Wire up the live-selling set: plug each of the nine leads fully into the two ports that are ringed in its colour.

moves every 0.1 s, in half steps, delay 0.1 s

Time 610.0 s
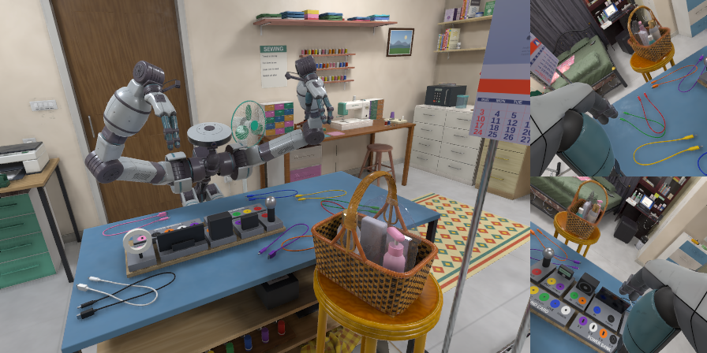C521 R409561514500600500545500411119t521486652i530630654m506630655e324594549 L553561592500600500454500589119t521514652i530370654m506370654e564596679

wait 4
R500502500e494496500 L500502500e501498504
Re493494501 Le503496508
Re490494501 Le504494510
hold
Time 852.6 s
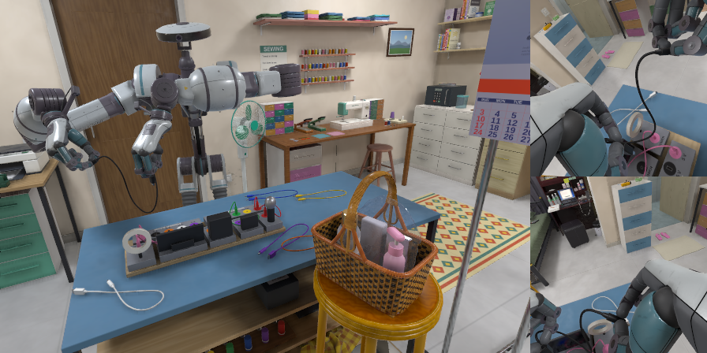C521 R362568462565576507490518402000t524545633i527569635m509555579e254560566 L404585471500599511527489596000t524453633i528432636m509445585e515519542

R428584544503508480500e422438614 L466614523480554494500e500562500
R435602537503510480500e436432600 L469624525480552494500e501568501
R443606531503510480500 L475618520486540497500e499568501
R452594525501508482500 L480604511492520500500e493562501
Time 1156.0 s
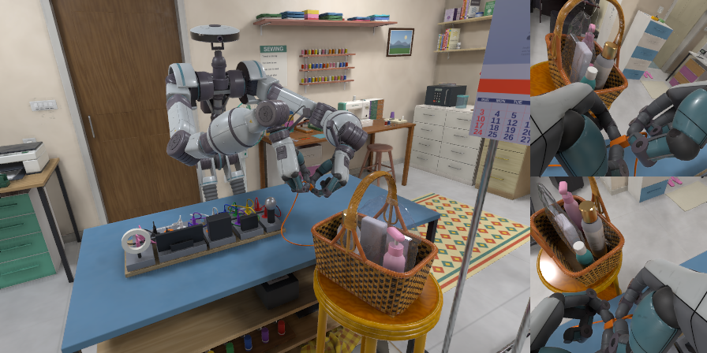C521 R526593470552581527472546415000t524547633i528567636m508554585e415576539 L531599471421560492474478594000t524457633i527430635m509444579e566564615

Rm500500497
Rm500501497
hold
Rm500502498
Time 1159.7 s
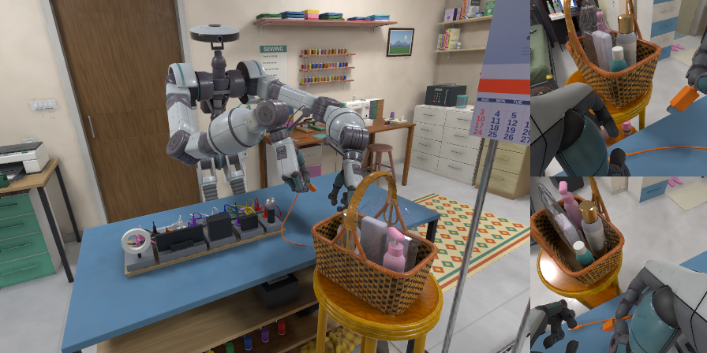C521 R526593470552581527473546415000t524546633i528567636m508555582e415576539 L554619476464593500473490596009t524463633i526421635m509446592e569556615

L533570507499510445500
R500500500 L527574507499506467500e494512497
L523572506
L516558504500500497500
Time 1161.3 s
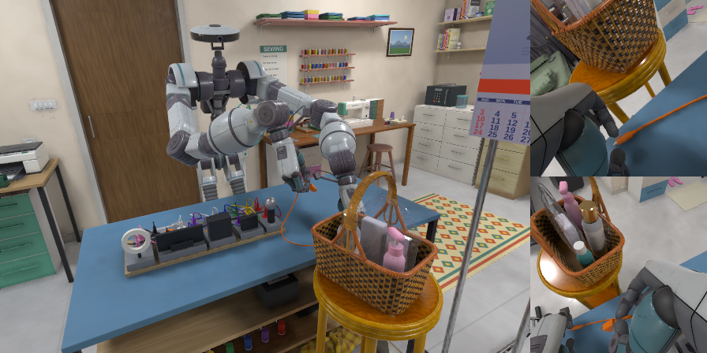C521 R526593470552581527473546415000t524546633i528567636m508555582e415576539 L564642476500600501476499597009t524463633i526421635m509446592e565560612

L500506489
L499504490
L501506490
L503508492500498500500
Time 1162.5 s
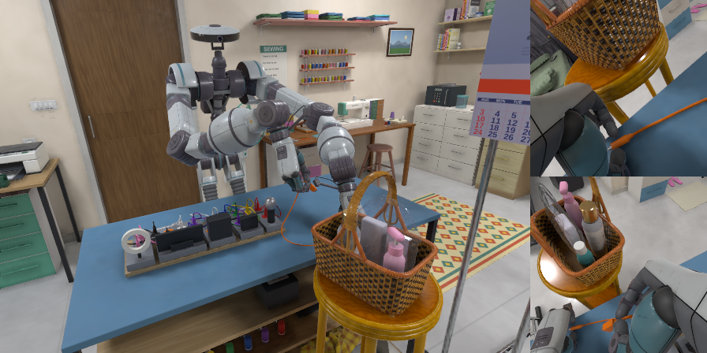C521 R526593470552581527473546415000t524546633i528567636m508555582e415576539 L565647472500600500475500597009t524463633i526421634m509446592e560563608

hold
hold
hold
Li499499501
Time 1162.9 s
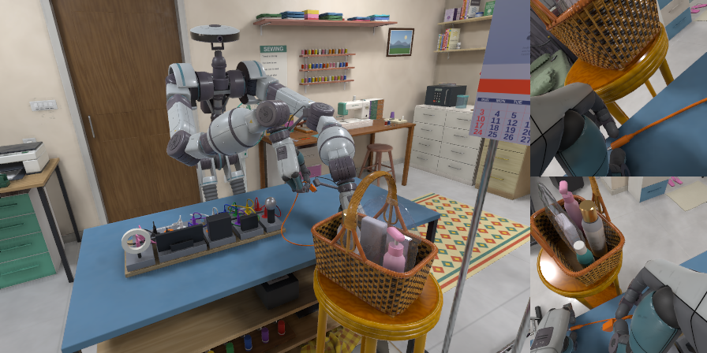C521 R526593470552581527473546415000t524546633i528567636m508555582e415576539 L565647472500600500475500597008t524462633i526422635m509446592e560563608

hold
Lt500498500i500502501
Lt500495500i500504500
Li500505500
Li501505500
Lt500497500i500504500
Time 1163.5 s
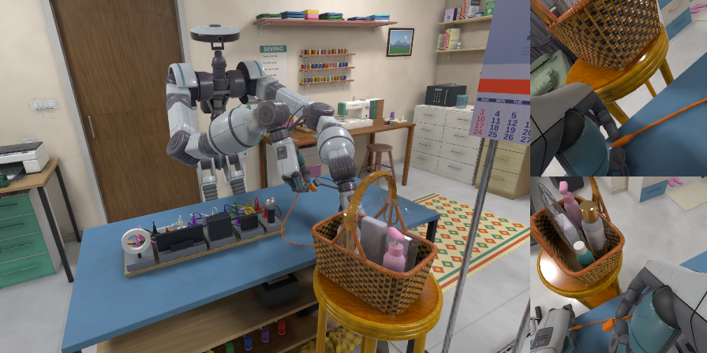C521 R526593470552581527473546415000t524546633i528567636m508555582e415576539 L565647472500600500475500597003t524459633i527425635m509446592e560563608

Li500504500
Lt500497500i500504500
Lt500501500i500500501
Lt500499499i500501499m500500499
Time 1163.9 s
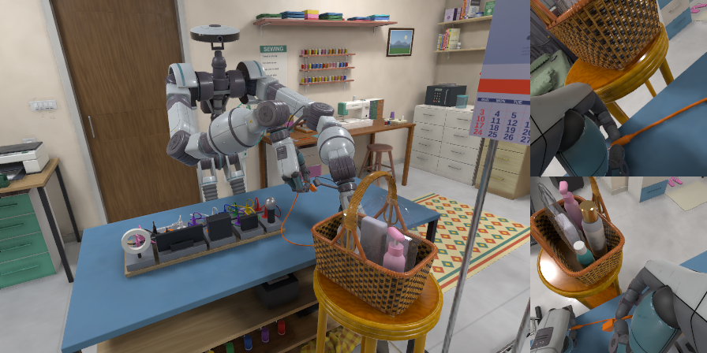C521 R526593470552581527473546415000t524546633i528567636m508555582e415576539 L565647472500600500475500597000t524456633i527429635m509446592e560563608

Lt501498498m500501496
Lt501496499i501503499
L500502500m500500496
Lm500500496
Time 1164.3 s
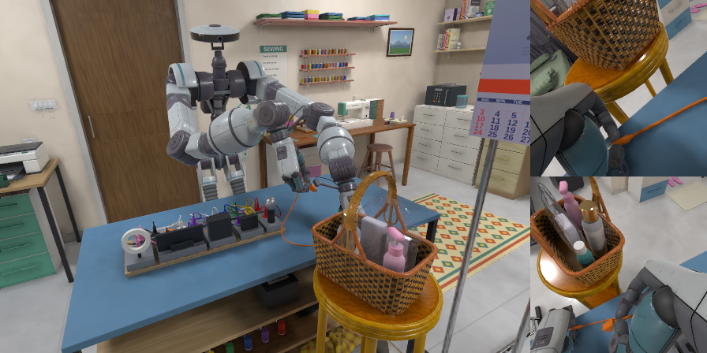C521 R526593470552581527473546415000t524546633i528567636m508555582e415576539 L565647472500600500475500597000t524456633i527430635m509447589e560563608

Lt500497499i500503499m500500496
L500504500m500500496
Lm500500497
hold
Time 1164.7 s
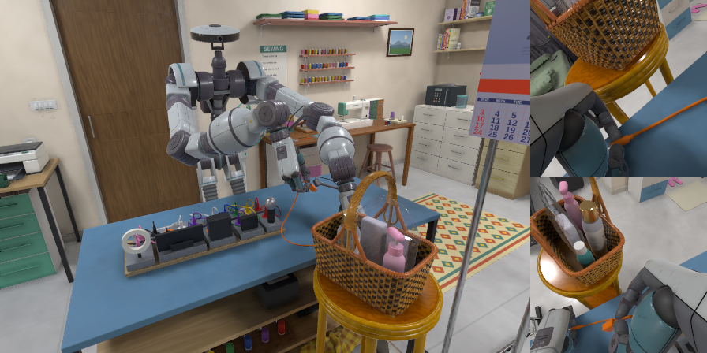C521 R526593470552581527473546415000t524546633i528567636m508555582e415576539 L565647472500600500475500597000t524455633i527430635m509447584e560563608

Lm500499498
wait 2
R496486499499494501500 L500484500m500499499
R489470500499488504500 L500462500m500499501
R480444500497480506500 L497428500m500500502
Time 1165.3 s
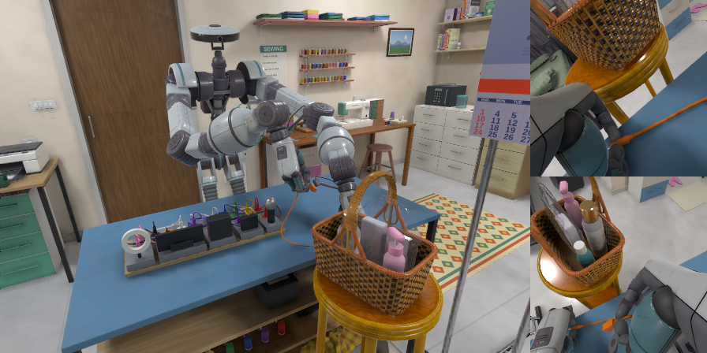C521 R526593470551581528474545415000t524546633i528567636m508555582e415576539 L564646473500600500475500597000t524455633i527430635m509445581e560563608

R472428503496474507500 L490404504500498503500t501496498i501504498
R460416503494468508500 L483386506500494508500i501505498e532446513
R453412504493466510500 L482374507500490514500t501495498m500500499e532440513
R439422504493464510500m500500501 L479368507500490517500i501506497m500499498e530442510
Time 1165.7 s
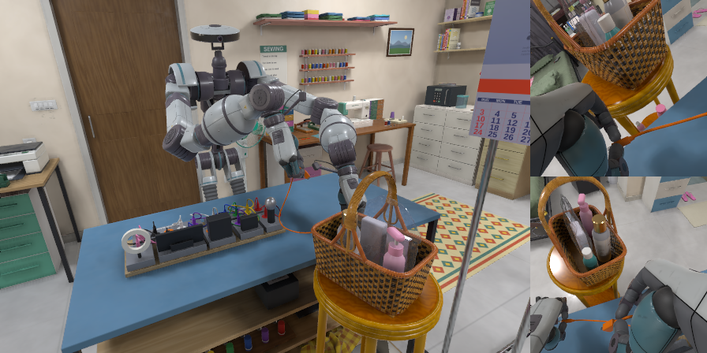C521 R520579471542585533486542410000t524546633i528567636m508555582e412569535 L563629473498600499473500596000t524455633i527430635m509445583e566555611

R425438504493462510500t500504498 L480370508501488518500t501494498i501506497m500499497e525448511
R412460505491462508500 L479372507501488518500m500499497e520450509
R404470508491462508500 L479368507501488518500e518448507
R400488510491462508500 L476368507499488518500e514450506
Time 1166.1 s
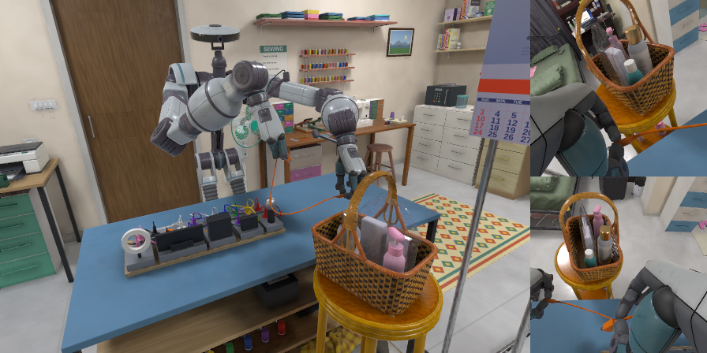C521 R506566472527589536507536407000t524546633i528567636m508555582e402562531 L558602474486599498465497594000t524455633i527430636m509444580e571544614

R398496511490462507500m500500501 L475372508499488518500e513452507
R398498511490462507500 L460378514499488518500e511454509
R398502511492462506500m500500502 L439394521499488518500e511462509
R398502511490464504500 L411426527499488518500e510480510
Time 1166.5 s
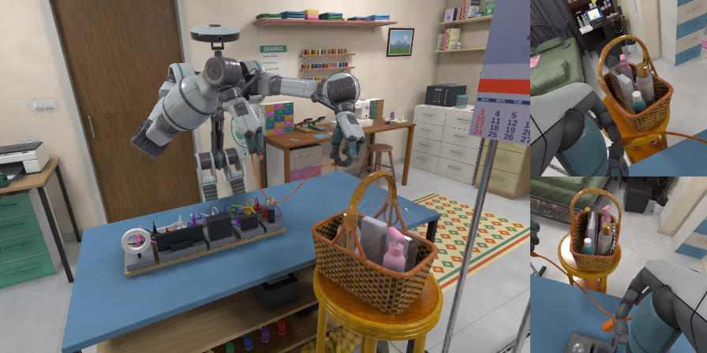C521 R485564474512593534530529409000t524546633i528567636m508555583e384563530 L552576476474597495458493591000t524455633i527430636m509444579e574534616

R395500511490464504500 L392454534497488517500e510494510
R395500511490462504500 L380482538497490517500e507508510
R398500511489462503500 L375494539497490517500e503514506
R398500511489462500500 L374502538496488518500e497518500
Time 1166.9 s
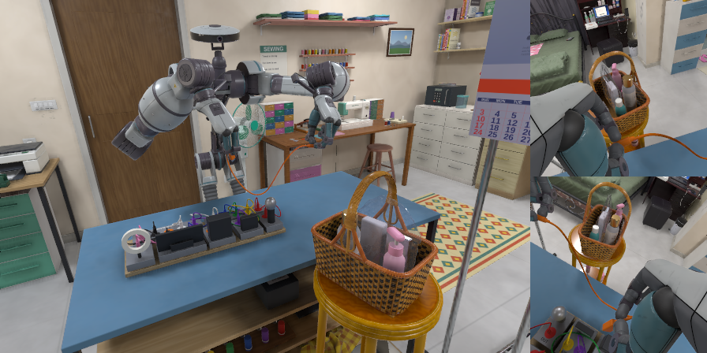C521 R463565476501596528552524418000t524546633i528567636m508555584e365565533 L531565482464593490451491587000t524455633i527430636m509444579e577532618

R397504513489464500500 L373504539496488518500e496520496
R395510511489464500500 L374504541496488518500e492520491
R400524513489464500500 L374504541497490517500e486522486
R407540511490462499500 L375500539494490517500e480522480
